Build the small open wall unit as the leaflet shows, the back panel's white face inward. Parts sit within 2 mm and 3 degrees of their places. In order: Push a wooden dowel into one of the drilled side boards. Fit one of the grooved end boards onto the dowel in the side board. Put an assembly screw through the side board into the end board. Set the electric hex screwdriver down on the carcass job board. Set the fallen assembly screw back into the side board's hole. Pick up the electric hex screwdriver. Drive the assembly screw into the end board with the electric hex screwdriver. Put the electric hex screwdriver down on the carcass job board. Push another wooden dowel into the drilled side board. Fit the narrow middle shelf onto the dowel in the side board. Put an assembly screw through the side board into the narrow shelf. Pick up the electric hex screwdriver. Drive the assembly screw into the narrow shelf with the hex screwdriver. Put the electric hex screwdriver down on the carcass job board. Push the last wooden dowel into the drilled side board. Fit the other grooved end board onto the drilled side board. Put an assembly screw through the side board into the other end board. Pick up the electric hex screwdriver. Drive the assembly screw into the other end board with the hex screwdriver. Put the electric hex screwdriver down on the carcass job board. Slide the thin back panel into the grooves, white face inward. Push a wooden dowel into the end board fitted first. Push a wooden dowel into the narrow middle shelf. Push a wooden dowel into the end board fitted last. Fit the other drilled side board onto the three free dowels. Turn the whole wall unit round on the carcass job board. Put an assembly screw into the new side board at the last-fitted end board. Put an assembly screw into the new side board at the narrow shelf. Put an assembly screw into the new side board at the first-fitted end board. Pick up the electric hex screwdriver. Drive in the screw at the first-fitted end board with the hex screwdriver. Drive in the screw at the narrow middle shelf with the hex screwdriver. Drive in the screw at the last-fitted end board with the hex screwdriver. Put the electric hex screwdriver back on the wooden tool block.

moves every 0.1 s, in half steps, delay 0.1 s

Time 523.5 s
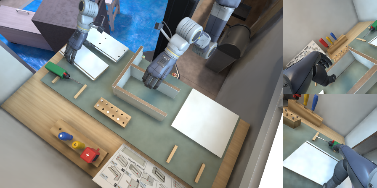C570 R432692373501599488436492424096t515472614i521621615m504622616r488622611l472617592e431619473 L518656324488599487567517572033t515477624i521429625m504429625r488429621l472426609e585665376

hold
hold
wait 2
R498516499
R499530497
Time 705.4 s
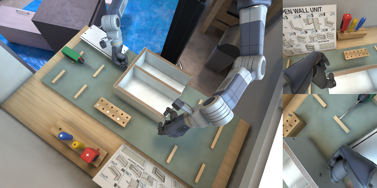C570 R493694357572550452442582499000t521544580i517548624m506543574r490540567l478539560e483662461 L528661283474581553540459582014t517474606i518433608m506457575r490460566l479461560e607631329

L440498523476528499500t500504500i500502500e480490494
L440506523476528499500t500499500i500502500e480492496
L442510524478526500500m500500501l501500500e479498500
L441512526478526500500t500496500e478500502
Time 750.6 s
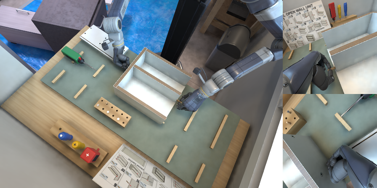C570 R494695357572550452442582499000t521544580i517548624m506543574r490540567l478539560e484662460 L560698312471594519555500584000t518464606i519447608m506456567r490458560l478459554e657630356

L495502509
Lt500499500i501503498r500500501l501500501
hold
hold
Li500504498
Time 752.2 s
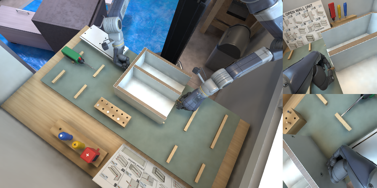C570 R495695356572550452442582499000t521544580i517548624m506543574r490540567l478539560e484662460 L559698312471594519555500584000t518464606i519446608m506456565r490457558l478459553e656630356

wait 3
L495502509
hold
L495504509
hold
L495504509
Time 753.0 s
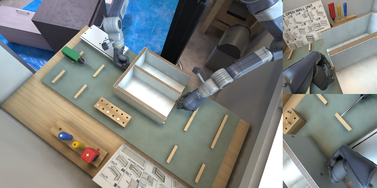C570 R494695357572550452442582499000t521544580i517548624m506543574r490540567l478539560e484662460 L559698312471594519555500584000t518464606i519446608m506456565r490457558l478459553e656630356

hold
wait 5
Lt501495498i502507496l500500499
Lt501494498m500499499r500500499
L495504509i501508495
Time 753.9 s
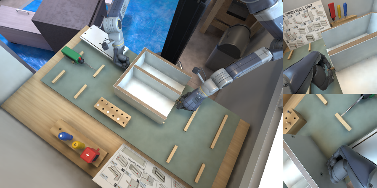C570 R495695357572550452442582499000t521544580i517548624m506543574r490540567l478539560e484662460 L559698312471594519555500584000t518464606i520446608m506456565r490457558l478459552e656631357

L493504510m500499498r500499499
Lm500500499
L493504510
hold
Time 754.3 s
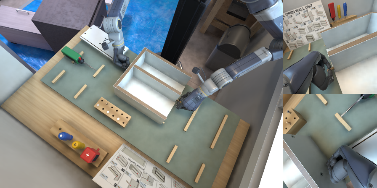C570 R495695357572550452442582499000t521544580i517548624m506543574r490540567l478539560e484662460 L559698312471594519555500584000t517464606i519447608m506455563r490457557l478459552e656631357

hold
L494504511
hold
hold
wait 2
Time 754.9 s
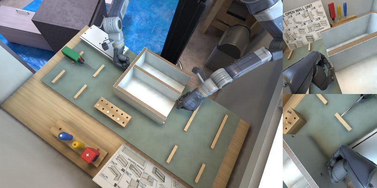C570 R495695356572550452442582499000t521544580i517548624m506543574r490540567l478539560e484662460 L559698313471594519555500584000t517464606i519447608m506455563r490457557l478459552e656631357

L494504511498498499500
L494504511498494499500
L494502511500490500500
L494502511502488501500
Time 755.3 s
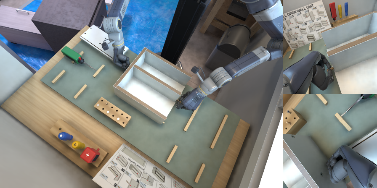C570 R495695356572550452442582499000t521544580i517548624m506543574r490540567l478539560e484662460 L559698313470594517551501586000t517464606i519446608m506455563r490457557l478459552e656635360

L494502511500490500500
L494502511500494500500
hold
L494502508
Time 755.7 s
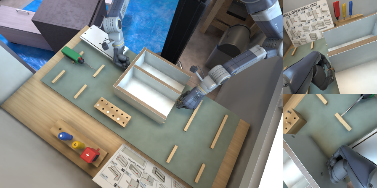C570 R495695357572550452442582499000t521544580i517548624m506543574r490540567l478539560e484662460 L559698313469594516546500589000t517464606i519446608m506455563r490457557l478459552e655638363

hold
hold
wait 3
Lt503491496i502511493
Lt504488494i503513491
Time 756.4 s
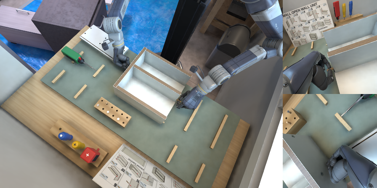C570 R495695356572550452442582499000t521544580i517548624m506543574r490540567l478539560e484662460 L559698313469594516546500589000t517464606i519446608m506455563r490457557l478459552e655638363

Lt504487494i503514491
L494502508t503487493
Lr499500499l500500499
hold
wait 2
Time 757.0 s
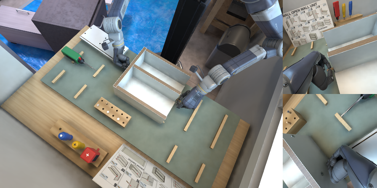C570 R494695357572550452442582499000t521544580i517548624m506543574r490540567l478539560e484662460 L559698314469594516546500589000t517463606i519447608m506455563r489457556l478459551e655638363

L494502508
L492502507
L491502509
Ri500501500 L491502509
L491502509
Ri500499500 L490502511
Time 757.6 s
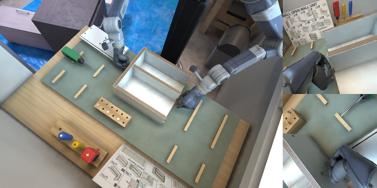C570 R494695357572550452442582499000t521544580i517548624m506543574r490540567l478539560e484662460 L558698314469594516546500589000t517463606i519447608m506455563r489457556l478459551e655638363

hold
Ri500499500 L491502509
hold
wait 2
R501502503
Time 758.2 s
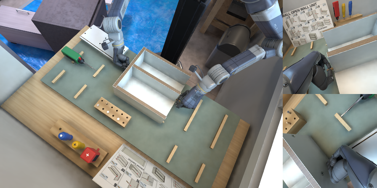C570 R494695357572550452442582499000t521544580i517548625m506543574r490540567l478539560e484662460 L558698314469594516546500589000t517463606i519447608m506455563r489457556l478459551e655639364

hold
R502502501 L493502510
hold
R504502500 L492502511
hold
R507502499 L490502511
hold
L490502511
hold
R508504497 Lt505487494i503514490
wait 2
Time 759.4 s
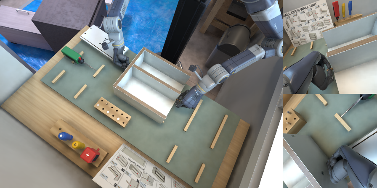C570 R494695356572551452442581499000t521544580i517548625m506543574r490540567l478539560e483662460 L558698314469594516546500589000t517463606i519447608m506455563r489457556l478459551e655639364

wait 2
Ri500498499
L490504511
hold
Ri500499500 L490506511
Ri500500501
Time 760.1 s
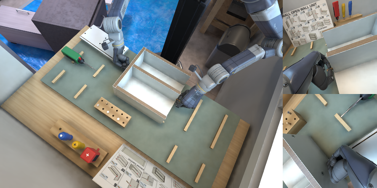C570 R494695356571551452442581499000t521544580i517549625m506543574r490540567l478539560e483662460 L558698314469594516546500589000t517463606i519447608m506455563r489457556l478459551e654639364

Ri500499500 L490508511
R510504498i501497499 L489508512500500500500
L487506511
R513504498 L487506511
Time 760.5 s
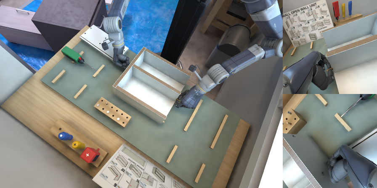C570 R494695356571551452442581499000t521544580i517549625m506543574r490540567l478539560e483662460 L558699314469594515546501589000t518463606i519447608m506455563r489457556l478459551e654640364

hold
R513502498499498497500i500497499
hold
Ri500496498
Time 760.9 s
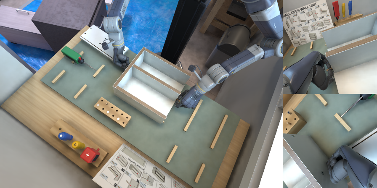C570 R494695356571551452442581499000t521544580i517549625m506543574r490540567l478539560e483662459 L558699314469594515546501589000t518463606i519447607m506455563r489457556l478459551e654640364

hold
R513504498i501495498 L489504512
Ri501493498
Ri501494498
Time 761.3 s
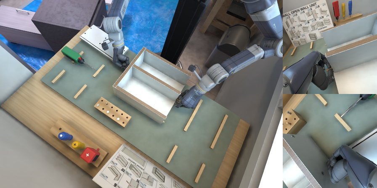C570 R494695356571551452442581499000t521544580i517549625m506543574r490540567l478539560e483662459 L558699314469594515546501589000t518463606i519447607m506455563r489457556l478459551e654640364

hold
Lt503490495i502510494
R512502499i501494498 Lt501497498i500504498
Ri501495498 L490504511t500501500i500499500
R509504500i501494498 L493504510t500502500i500498500
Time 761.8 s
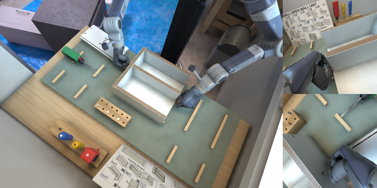C570 R494695356572551452442581499000t521544580i517548625m506543574r490540567l478539560e483662459 L557699315469594516546501589000t517464606i519446607m506455563r489457556l478459551e654640364

R505502503i501495498 L497504505t501504501i500497500
R503500504 L501502503t501505501i500496500
R500500504 Lt501508502i499491500m500501505r500502504l501501504
R497502505i501496498 Lt501506501i499493501m500500506r500501503l501501503
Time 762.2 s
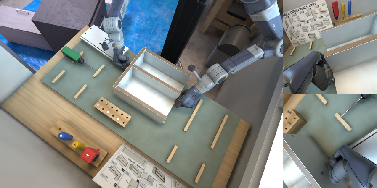C570 R494695356572550452442582499000t521544580i518546624m506543574r490540567l478539560e484662460 L557699315469594516546500589005t518468606i519442607m506455563r489457556l478459551e654640364

R497502505 Lt500501500m500500506r500502507l501502506
R497502505i500497499 Lt500498499m500500506r500501504l500500503
Ri500498499 L501500503m500501505r500500504l500500503
R495502506i500499500 L501494503r500500502
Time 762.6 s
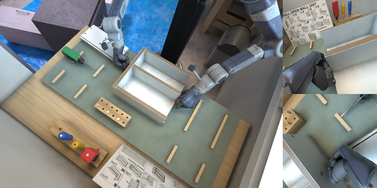C570 R494695357572550452443582499000t521543580i518543623m506543574r490540567l478539560e484662460 L557699315469594516546500589009t518470606i518436608m506456573r490459563l478460557e654640364

R491502509i500501500 L501488503r500500502l501500502
R487502511i500502501e490496497 L504484500t500499500m500500501r500500502
R485502512i499504501 L509480496
R488502510i499504502 L513480493r500501501l500501501
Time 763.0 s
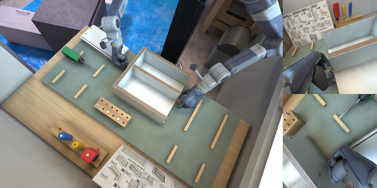C570 R492695358572550452443582499000t521544580i518546624m506543574r490540567l478539560e483662461 L559695314469594515546501589008t518470606i518436608m506456574r490459565l479460559e656637363

L514484496
L507490499
hold
hold
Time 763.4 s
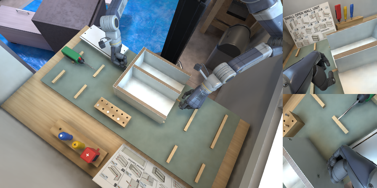C570 R491695359572550452443582499000t521544580i517548624m506543574r490540567l478539560e483662461 L561693312469594516546501589008t518469606i518436608m506456574r490460566l478461560e658634363

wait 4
L498502504
hold
L498502504
hold
hold
L501498503504498502500
L504494500508494502500e512474490
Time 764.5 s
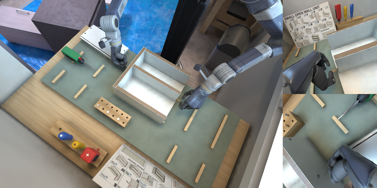C570 R491695359572550452443582499000t521544580i517548624m506543574r490540567l478539560e483662461 L561693312469594516546500589008t518469606i518436608m506456574r490460566l478461560e658634363

L509490496513490500500
L513486493520486501500
L515484492521484502500
L514484491520484501500
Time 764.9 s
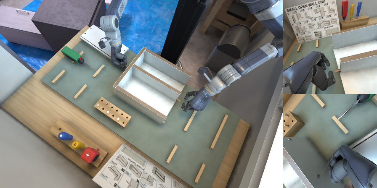C570 R491695359572550452443582499000t521544580i517548624m506543574r490540567l478539560e483662461 L565689310465590525536488592008t518469606i518436608m506456574r490460566l478461560e659629359

L510488494515488501500
L505494498511492501500
L501498503
hold
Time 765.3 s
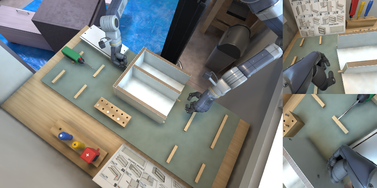C570 R491695359572550452443582499000t521544580i517548624m506543574r490540567l478539560e483662461 L566687309462587530530481593008t518469606i518436608m506456574r490460566l478461560e660627358

hold
Lt503499501i499497502m500500501
L498500504t524487502i498481509m499501515r500500505l501500501
Lt541469496i500454508m497471545r499491535l500501513
Lt542453482i507437494m497418543r495449554l492478540
Lt521447470i507449485m499399512r493405529l483435537
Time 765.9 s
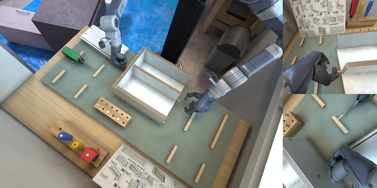C570 R491695359572550452443582499000t521544580i517548624m506543574r490540567l478539560e483662461 L566687309462587530530481593012t552450607i516401619m504443611r489458591l479463569e660627358

Lt498456471i508469482m501427484r495413498l479423512
Lt487473481m501471483l488444487
Lt492490493i502499499m500494495r500487491l497479487
Lt497505504i495523518m499521513r500506505l500496496
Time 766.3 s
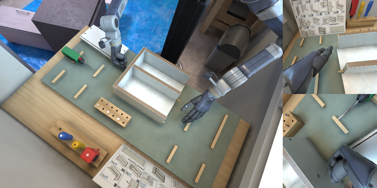C570 R491695359572550452443582499000t521544580i517548624m506543574r490540567l478539560e483662461 L566687309462587530530481593028t559398575i526359600m504353608r483363605l459384592e660627358

Lt495521512i491554528m500569515r502544517l502517509
Lt485535512i492580520m501595481r505586496l511558510
Lt473543503i497564507m502574454r506583459l517575479
Lt471538495i502540496m501532456r504546447l513553461
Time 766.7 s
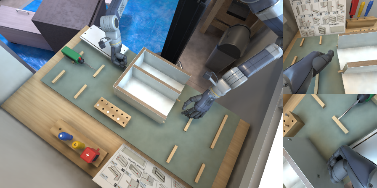C570 R491695359572550452443582499000t521544580i517548624m506543574r490540567l478539560e483662461 L566687309462587530530481593000t551417586i516412628m505425620r486414620l464407602e660627358

Lt481524496i501514497r502511466l509518465
Lt491510497m501501493l503502485
Lt498502499i500505499l501500495
L497502505502498501500t499501499i500502500l500500497
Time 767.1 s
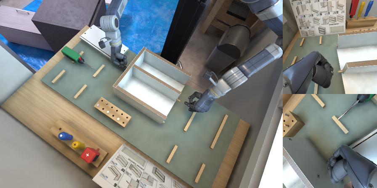C570 R491695359572550452443582499000t521544580i517548624m506543574r490540567l478539560e483662461 L566687309462587530530481593000t523454582i517451625m506457575r490460567l477461562e660627358

L498504504506496501500t499501498
L501504503513492500500
L501506503520486501500t498501499
L501508503523482503500i500501500e498496495
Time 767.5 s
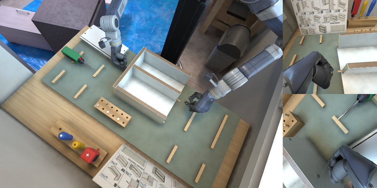C570 R491695359572550452443582499000t521544580i517548624m506543574r490540567l478539560e483662461 L567688309460585535526474593000t522455580i517452624m506457574r490460566l477461560e659627357

L501508503528480503500t499500500i500500501
L502508501529478501500
L501508503528478503500
L501508503528478503500
